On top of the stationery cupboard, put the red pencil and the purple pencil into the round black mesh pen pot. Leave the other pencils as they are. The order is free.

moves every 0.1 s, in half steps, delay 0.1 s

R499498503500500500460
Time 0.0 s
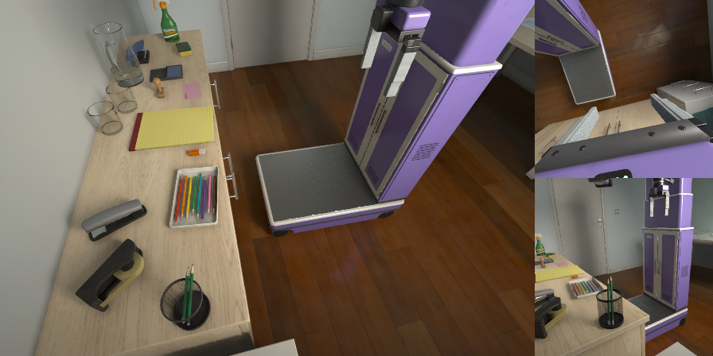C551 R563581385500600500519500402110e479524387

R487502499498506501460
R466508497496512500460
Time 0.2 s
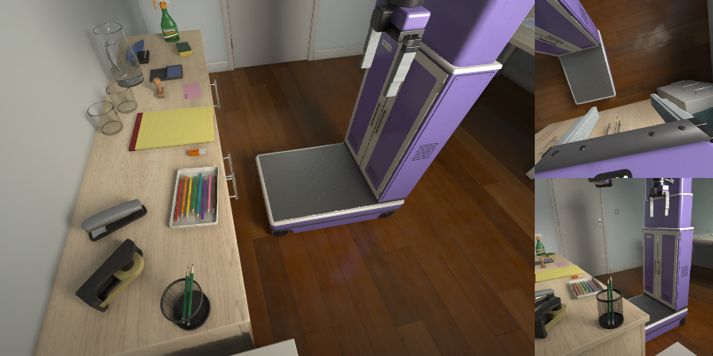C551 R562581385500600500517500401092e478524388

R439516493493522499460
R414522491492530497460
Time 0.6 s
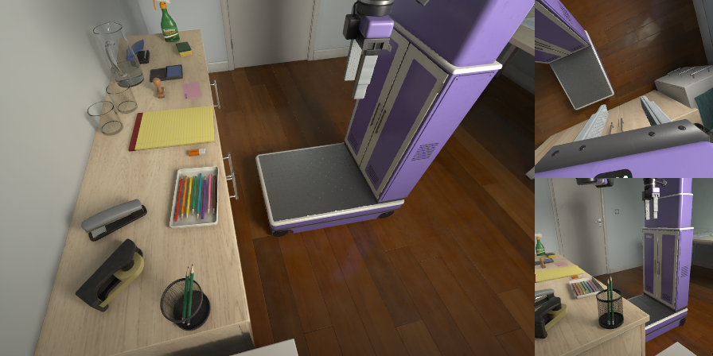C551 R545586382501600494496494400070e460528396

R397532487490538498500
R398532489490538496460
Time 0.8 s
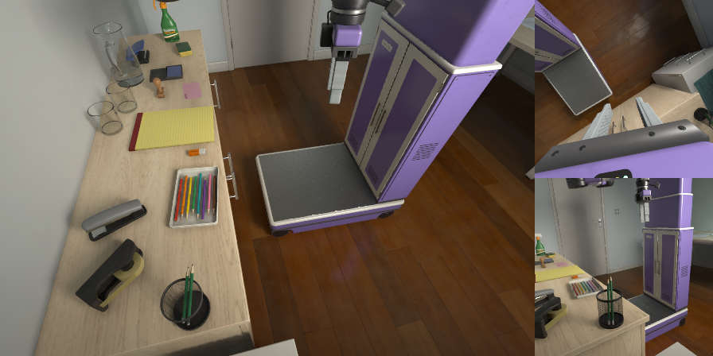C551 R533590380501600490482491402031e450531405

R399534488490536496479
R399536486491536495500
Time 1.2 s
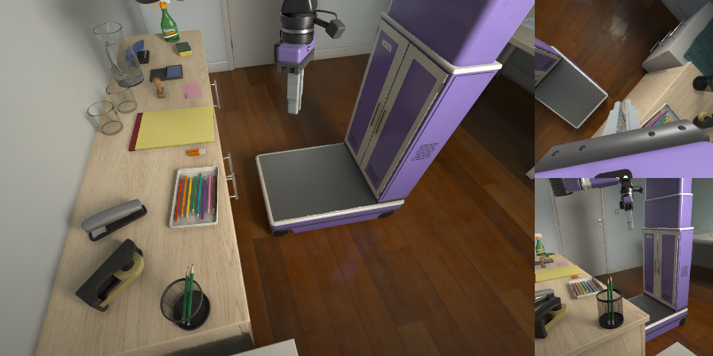C551 R511598377503598483454486412009e433537425

R401540487491536493500e455540604
R403544487490536491500
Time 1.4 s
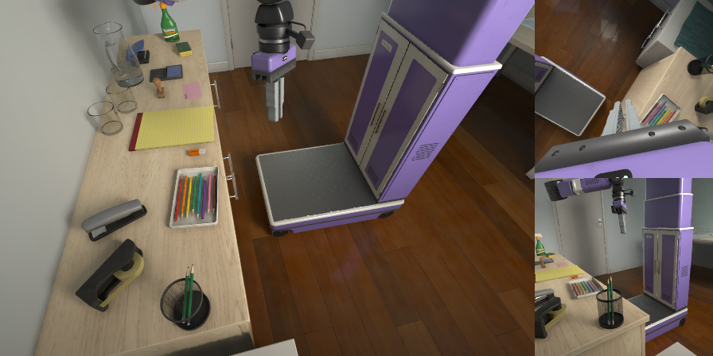C551 R500603375503598479442485420009e427542437

R403546487490536491500
R406548488492536491500
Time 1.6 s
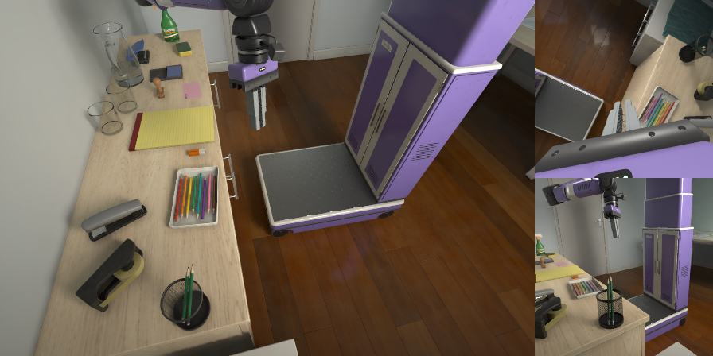C551 R489608374503597475431484429009e424546448

R408552489492536491500
R410556488491536489500
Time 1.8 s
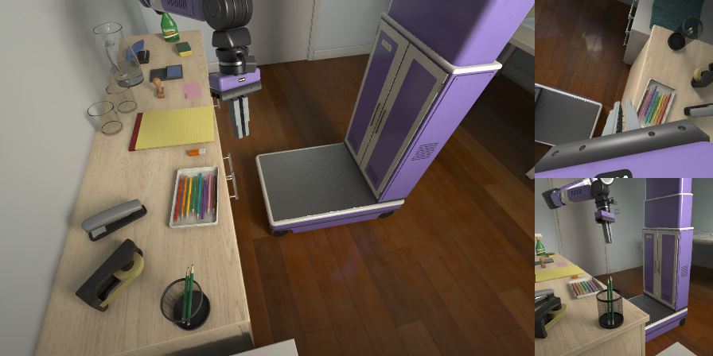C551 R479614372504596472422486440009e423550457

R412560487491536489500
R417564488491536489500
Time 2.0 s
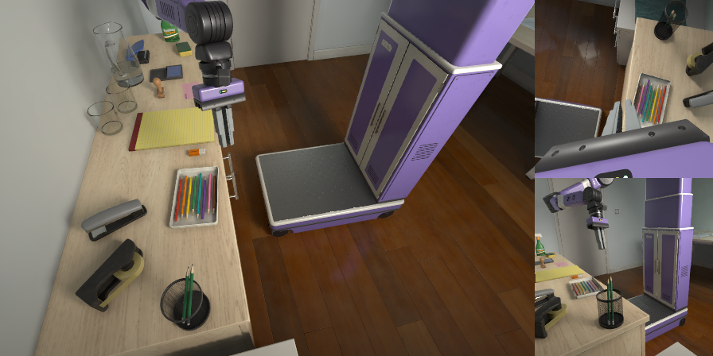C551 R470621371504595469413488451009e424554466

R424570489490536487500
R431578492490536487500
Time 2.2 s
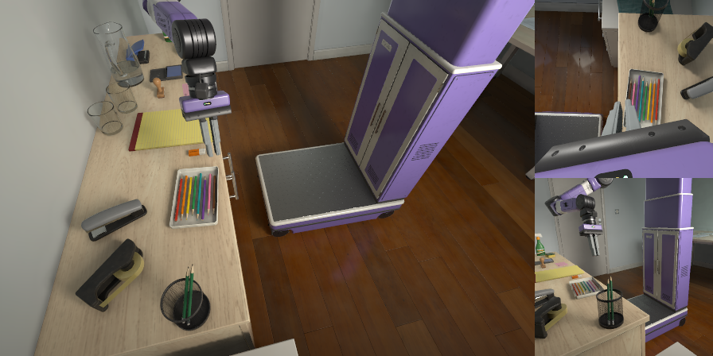C551 R461629369505594465407491464009e426560472

R445582493490534487500
R460584493492532486500
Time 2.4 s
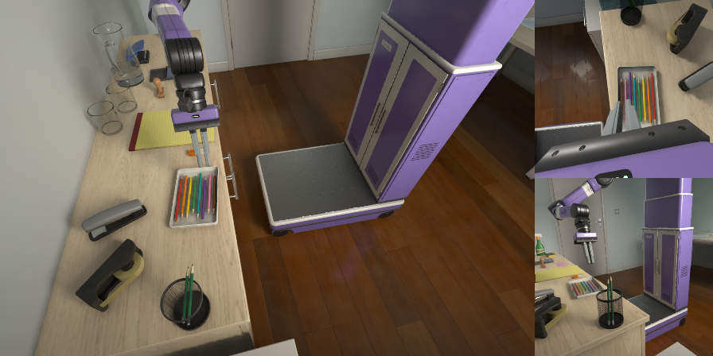C551 R454638368505592461403495477009e430566477

R476572495493524490500
R490554498496512495500
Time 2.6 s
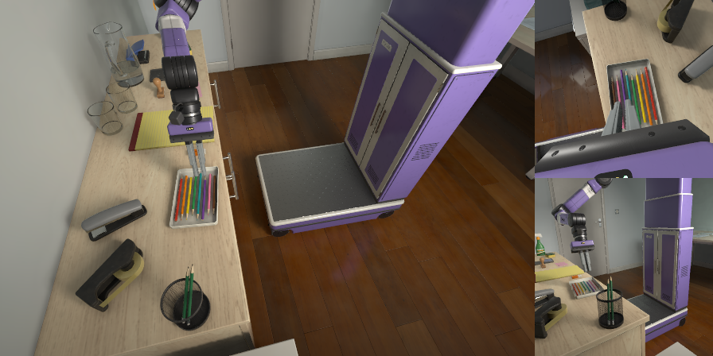C551 R451647368505591459401500486009e434571479

R498530501
hold
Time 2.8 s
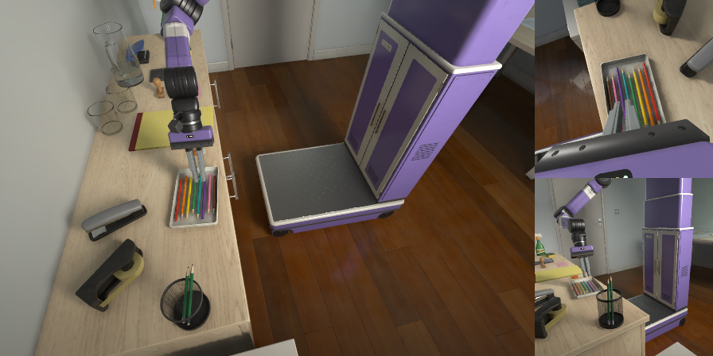C551 R451651368505591458401500488009e435573479

R501498502
hold
hold
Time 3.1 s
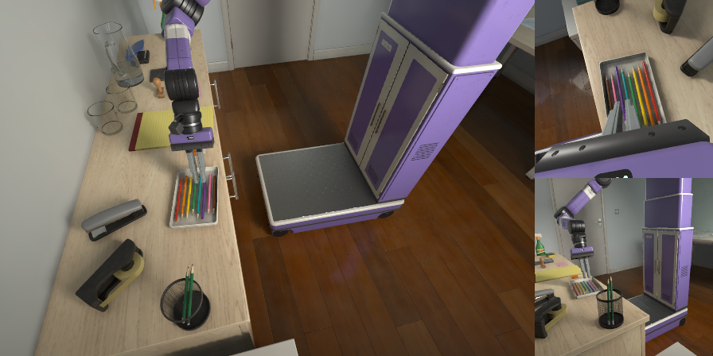C551 R451651368505591458401500488009e435573479

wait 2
R502494499
hold
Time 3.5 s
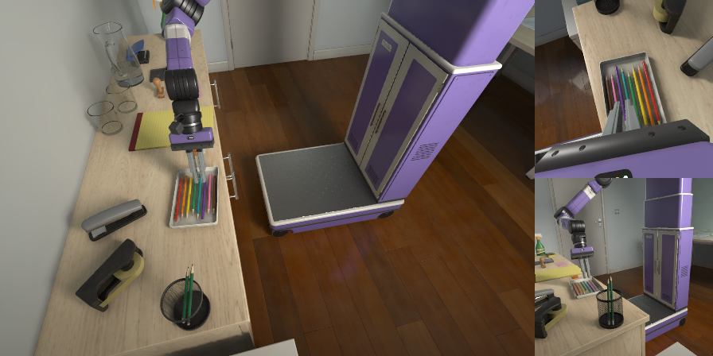C551 R451651368505591458401500488009e435573479

hold
R501500502
R505508507500502500500
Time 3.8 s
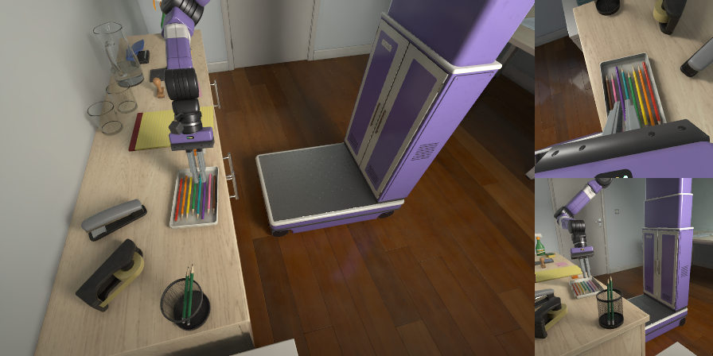C551 R451651368505591458401500488009e435573479

R507516510500504500500
R507518510
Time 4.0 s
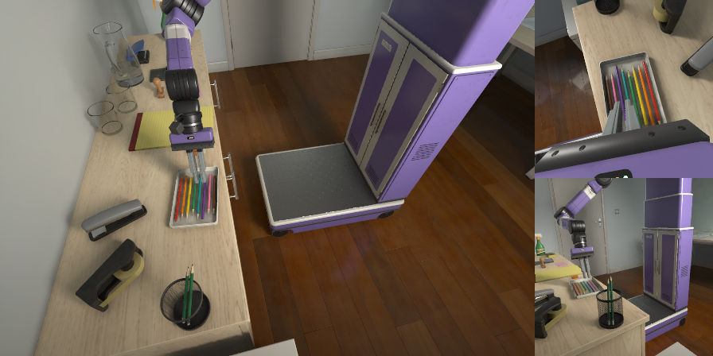C551 R452653368505591458401500489009e436574480

R504520509500502500500
R502516506
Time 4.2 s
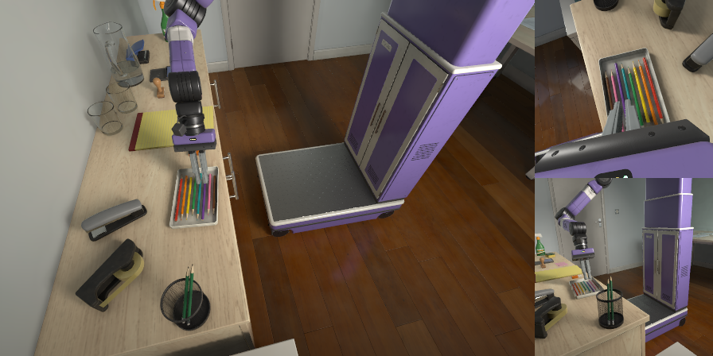C551 R452655369504591458401500490009e437575481

R502508504
R501506502
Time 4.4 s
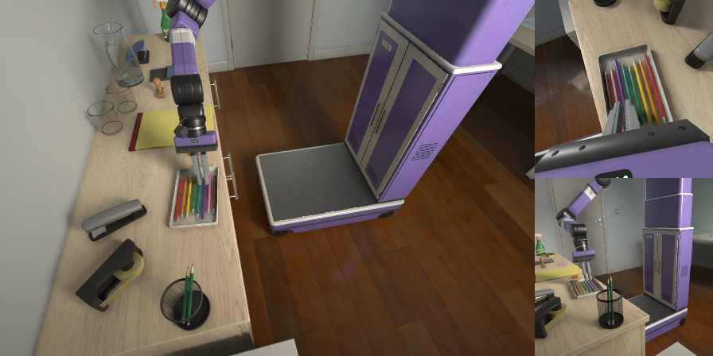C551 R452657370504591458400500490009e438576481

R500508500
R500508500
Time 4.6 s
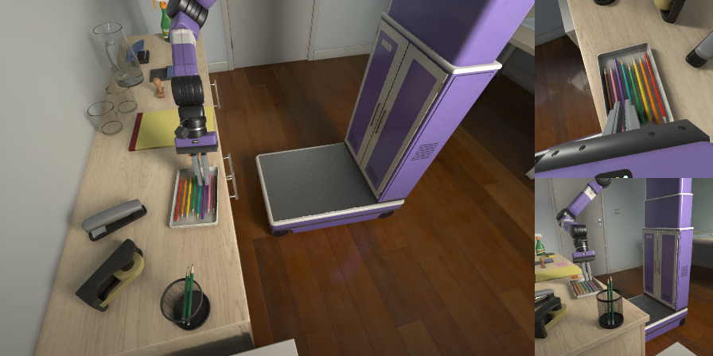C551 R452658370504591458400500490009e438576481

R501506502
R501504502
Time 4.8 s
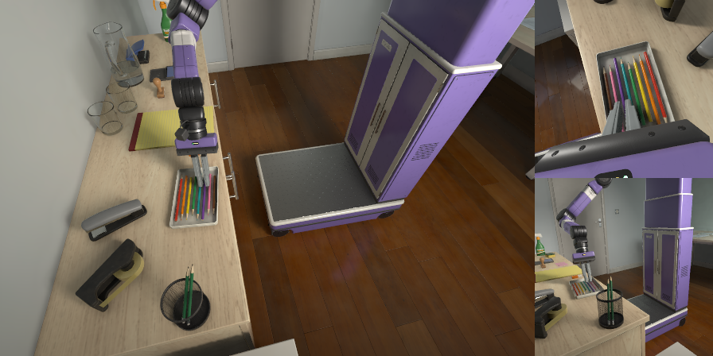C551 R452659370504591458400500490009e438576481

R501502502500500500515
hold
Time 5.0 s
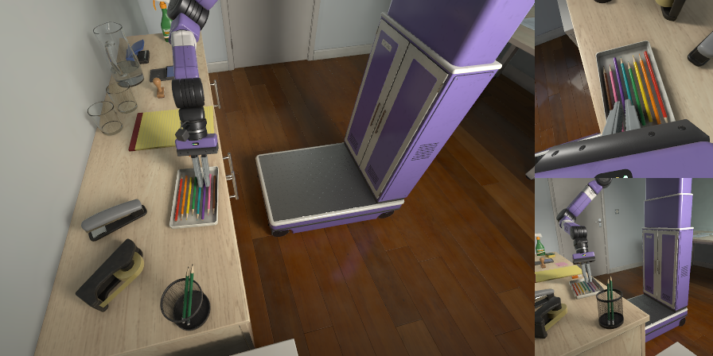C551 R452659370504591458400500490009e438576481

hold
hold
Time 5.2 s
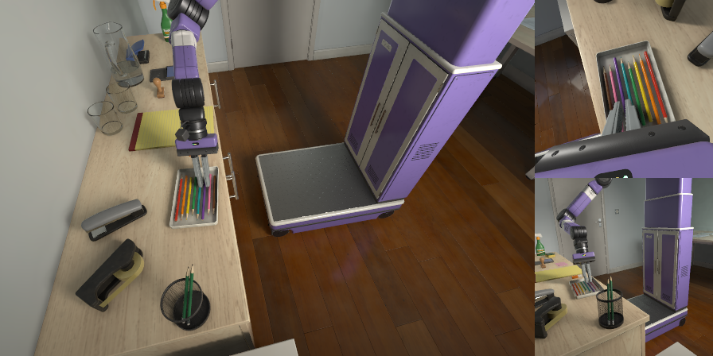C551 R452659370504590458400500490024e438576481

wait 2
R501496502
R501490502500500500487
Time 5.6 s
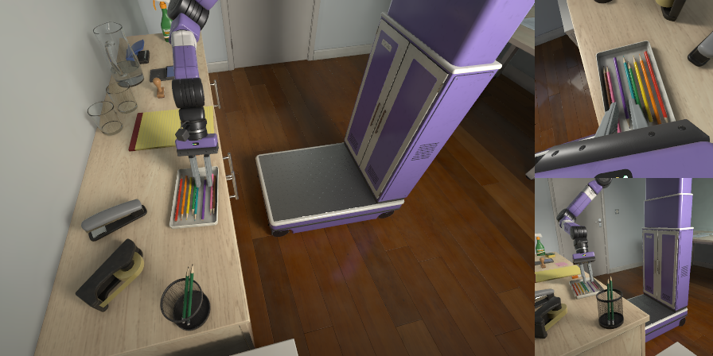C551 R452659370504590458400500490024e438576481

R500490500
hold
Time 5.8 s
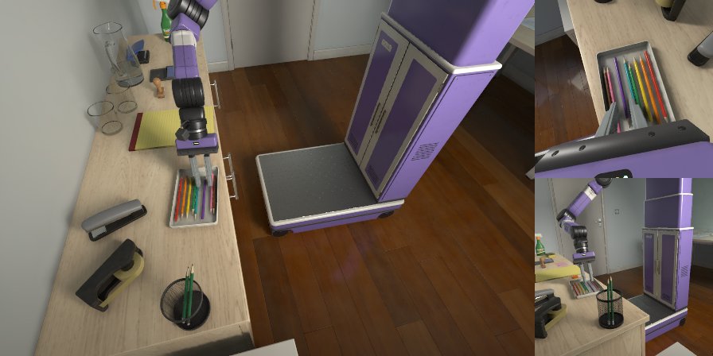C551 R452658370504590458400500490017e438576481

hold
hold
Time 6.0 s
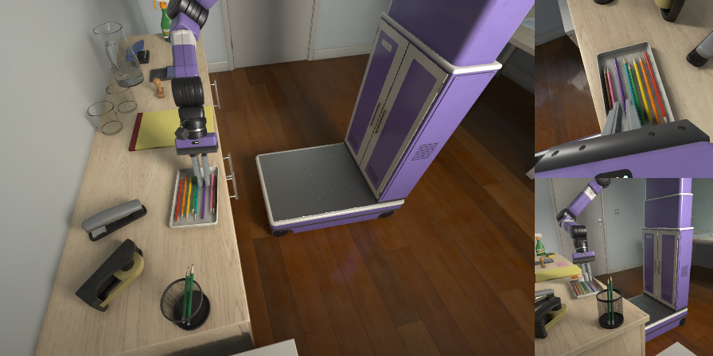C551 R452658370504590458400500490011e438576481

R500504500
R500510500
R501508502
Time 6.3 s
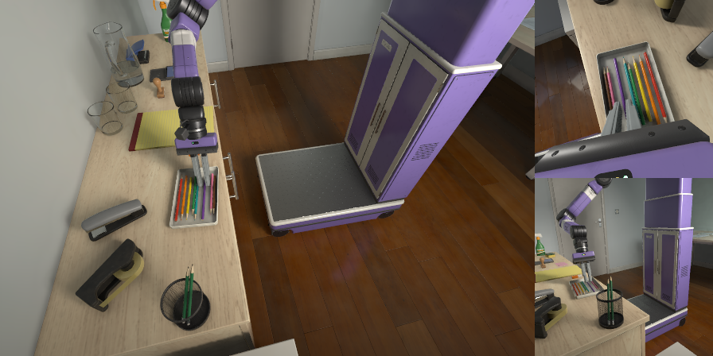C551 R452659370504590458400500490011e438577481

R501504502
hold
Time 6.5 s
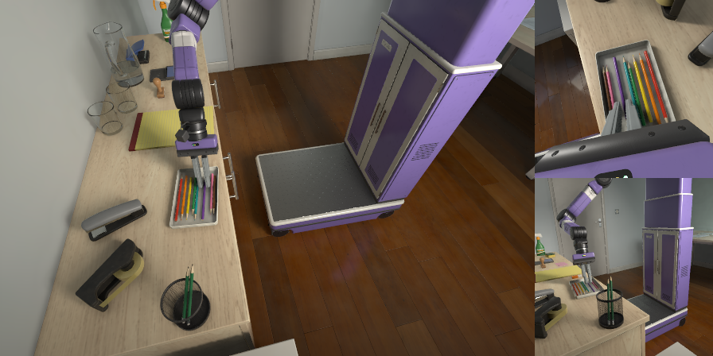C551 R452660370504590458400500490011e439577481

hold
R500498500500500500489
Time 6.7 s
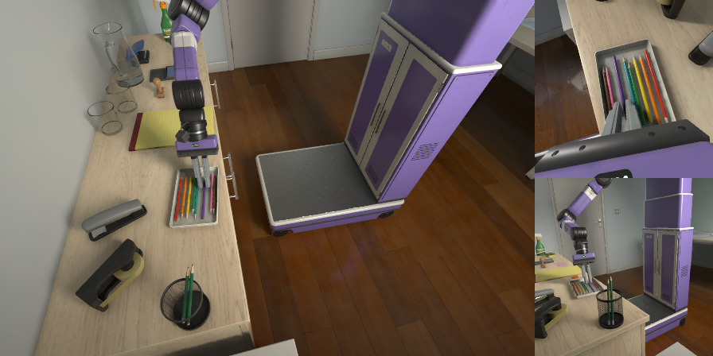C551 R452660370504590458400500490011e439577481

hold
hold
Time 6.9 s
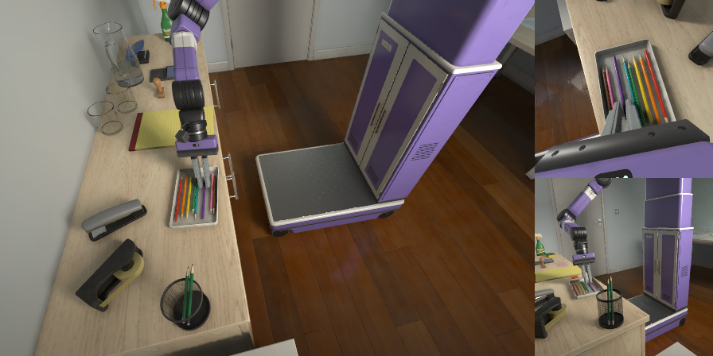C551 R452660370504591458400500490007e439577480

hold
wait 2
R497476499499496503500
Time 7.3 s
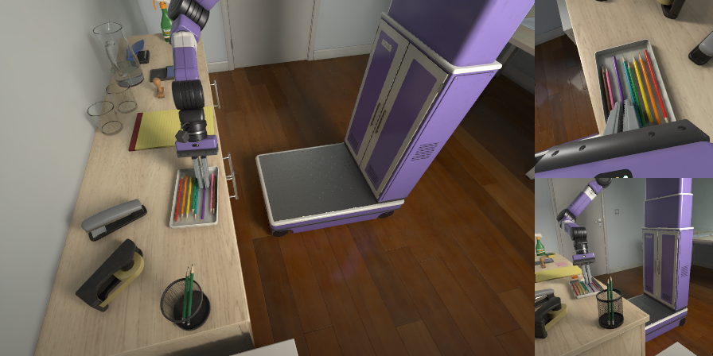C551 R452660370504591458400500490007e439577480

R490454496497488508500
R476440484492466517500
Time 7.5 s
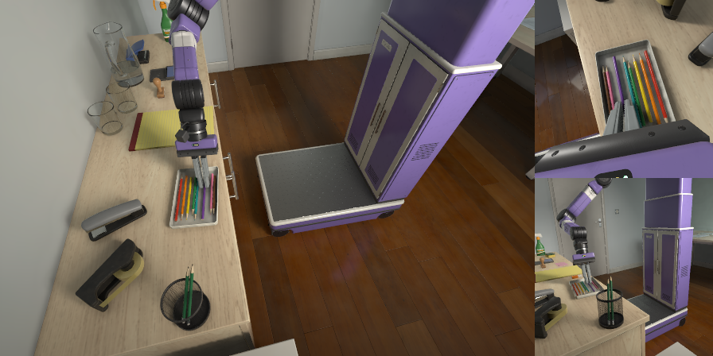C551 R451657369504590457401498488007e436574481

R469432472489446526500
R464430461487438531500
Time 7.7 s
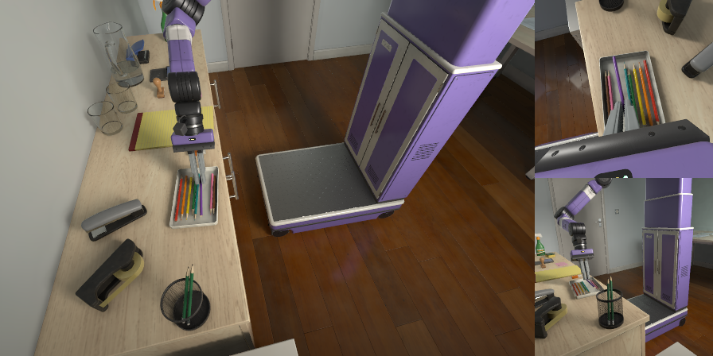C551 R448650367504589455404490473007e430567479

R466434449484438535500
R469438442483438537500
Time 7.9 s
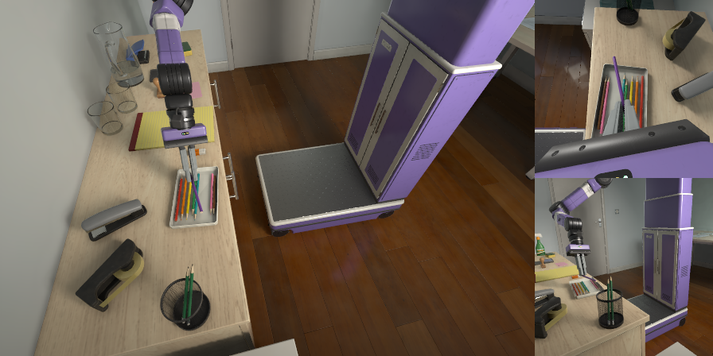C551 R444643362504587451415477452007e425558475

R475440437485438537500
R480444432486440539500
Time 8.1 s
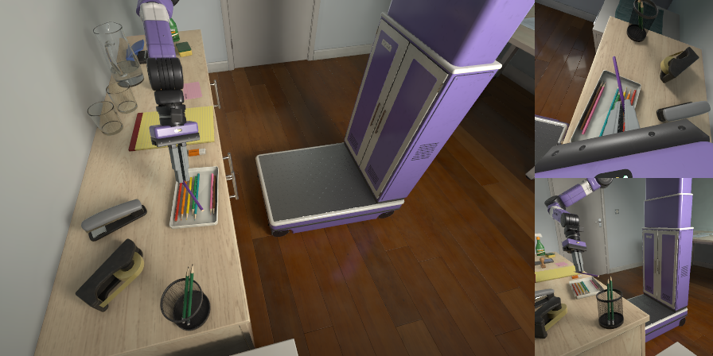C551 R441637356504585447433462436007e421550469

R483446429485442541500
R489448427483442542500
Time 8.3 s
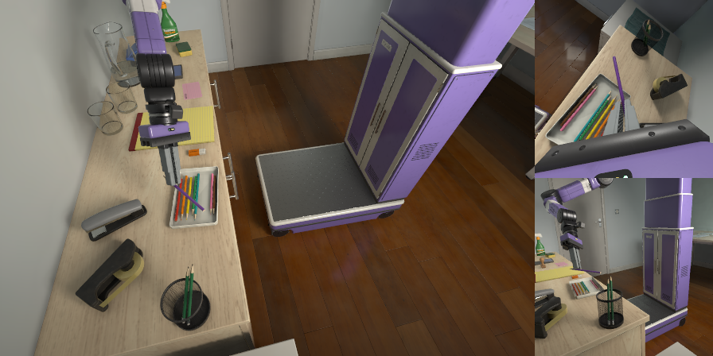C551 R439631348504582443456450425007e419542463

R492450425484442544500
R498454423485444546500
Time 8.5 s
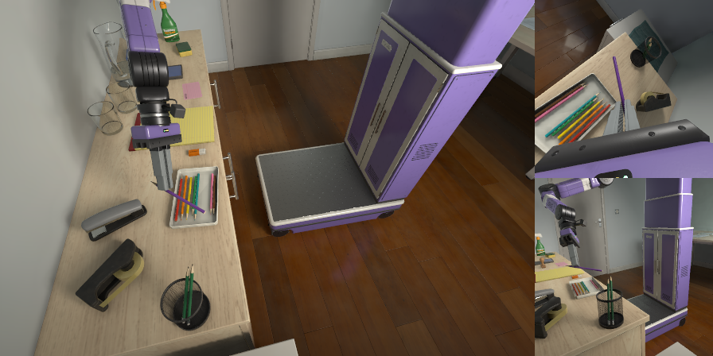C551 R438626340504579439481441422007e418535456

R501454421485446546500
R504458422485446547500
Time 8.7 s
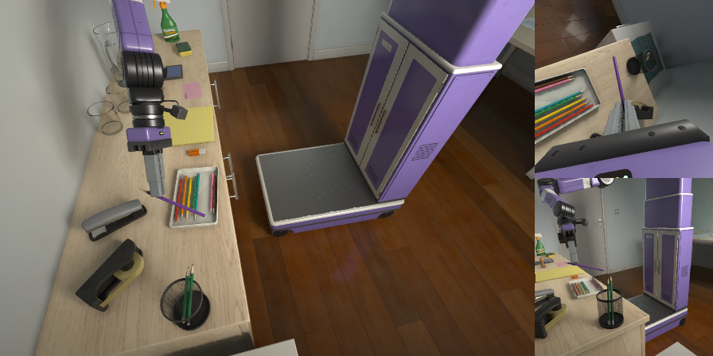C551 R438621331504576435509435424007e419529448

R509458423486448549500
R512460421487450551500
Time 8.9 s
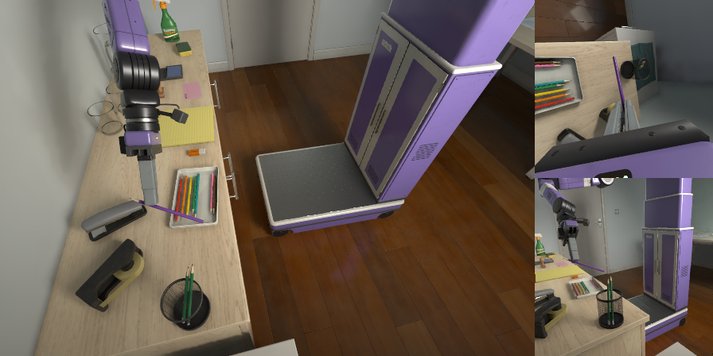C551 R438617322504573432535435432007e421524440

R514462420485450552500
R518464421485452552500
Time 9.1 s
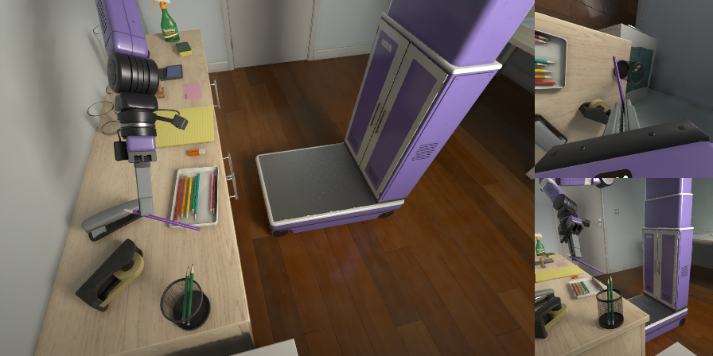C551 R440613313503570429559441445007e425520432

R521466422486454554500
R527468421487454556500
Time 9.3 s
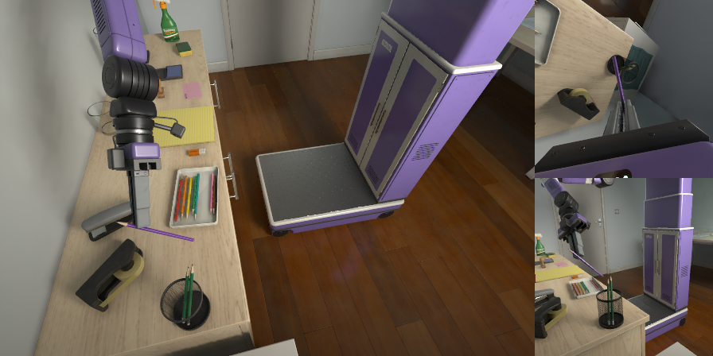C551 R442609304503567425579452461007e429518425

R531470424487456556500e536508452
R536474431486458554500e530532463
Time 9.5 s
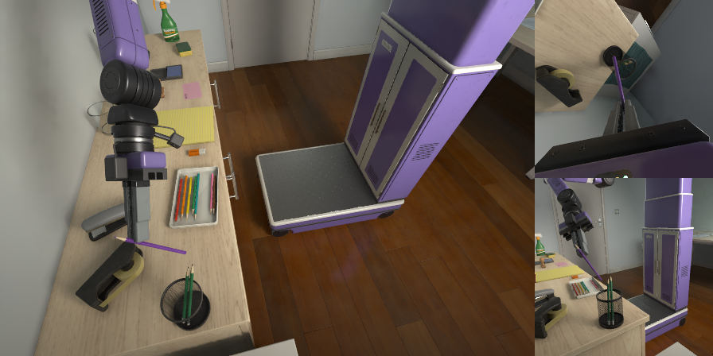C551 R445606295503563423593469478007e433518419

R535480440487464547500e529532470
R533486454490476533500e526526474
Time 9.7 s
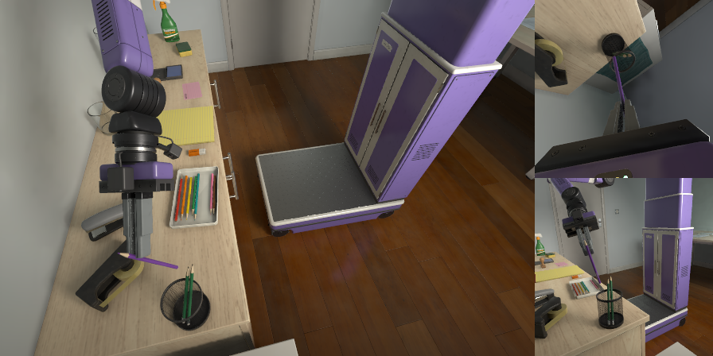C551 R449604288503560420599487494007e437521415

R525490468494488518500e520522481
R515496485497496508500
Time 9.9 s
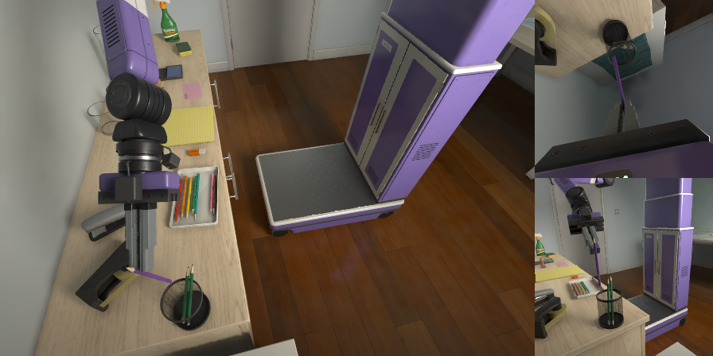C551 R452603283503558418600498502007e439524413

hold
R502496504500500500500
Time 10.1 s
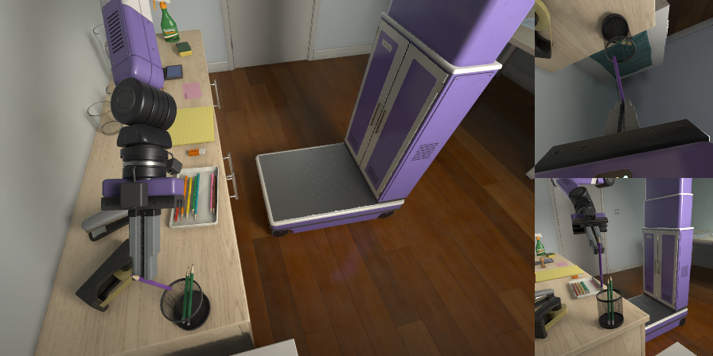C551 R453603281503557418600500503007e439525413

hold
R501496502
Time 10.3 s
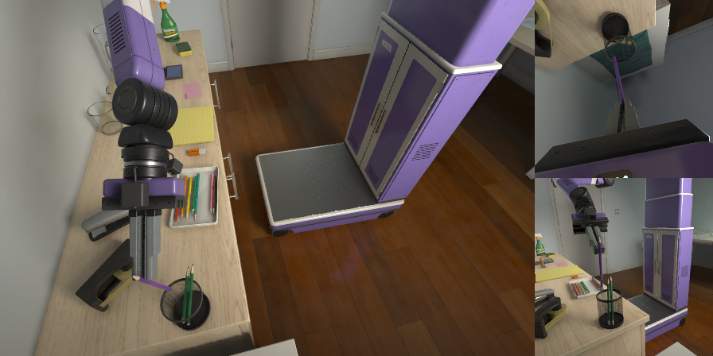C551 R454603282503557418600500503007e439524412

R499498503
R501512502
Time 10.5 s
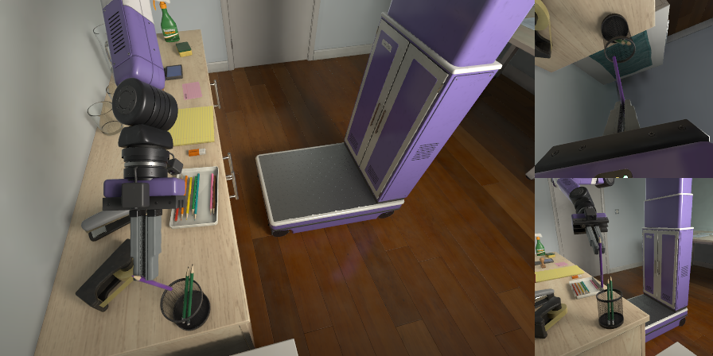C551 R453603282503558418600500503007e439524412

R503530501
R503550501
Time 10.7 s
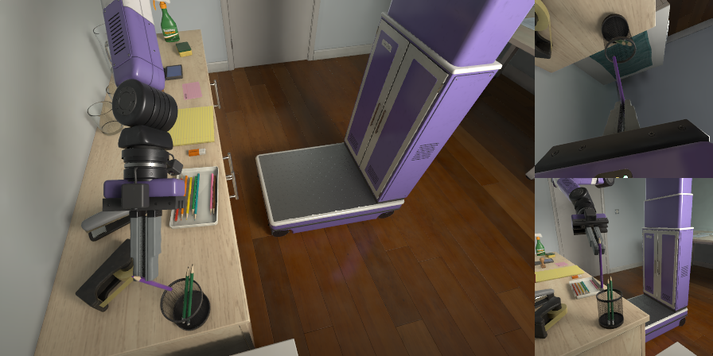C551 R454606281503558418600500503007e440527412

R501562502
R501570502e524570501
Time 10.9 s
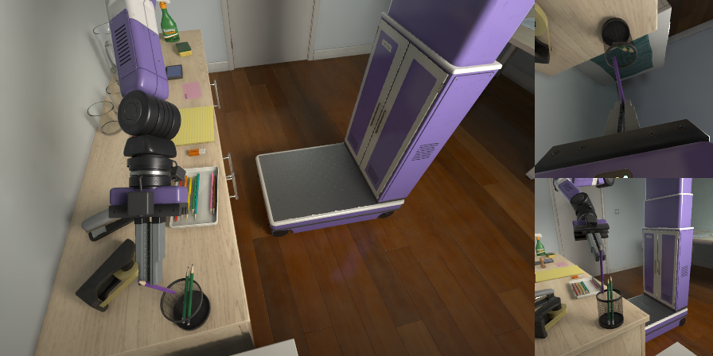C551 R454612281503558418600499503007e442533411

R501570502e528568499
R501560502e528558499
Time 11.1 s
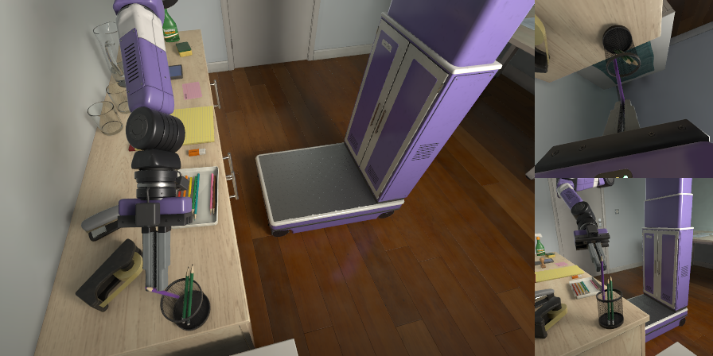C551 R454620281503558418600499503007e446541411

R499548503e525546498
R502534504
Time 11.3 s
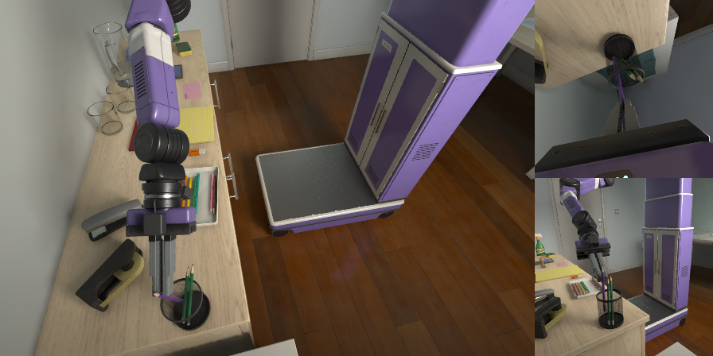C551 R454627281503558418600499503007e448546411

R502522504
R501508502
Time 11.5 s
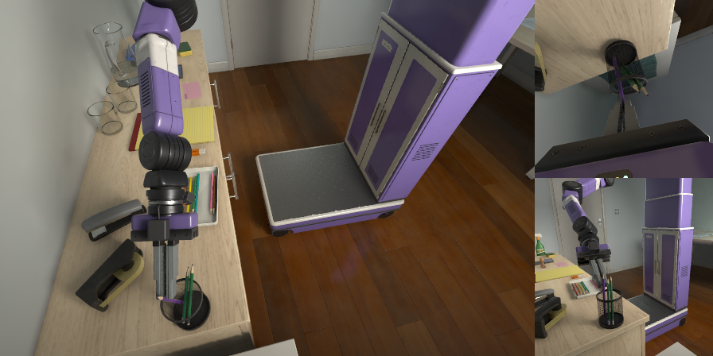C551 R454631281503558418600499503007e450548411

hold
hold
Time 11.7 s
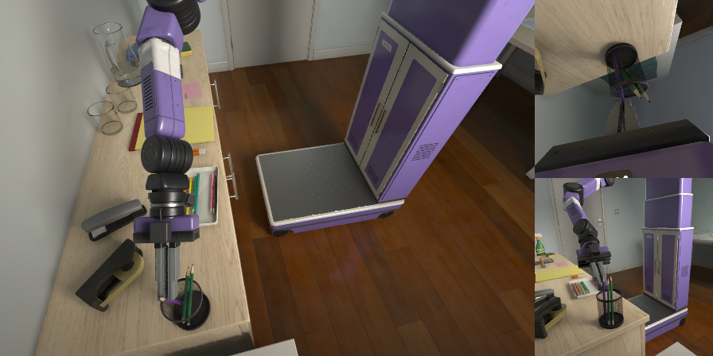C551 R454632281503557418600500503007e450548411

hold
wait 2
R500496504
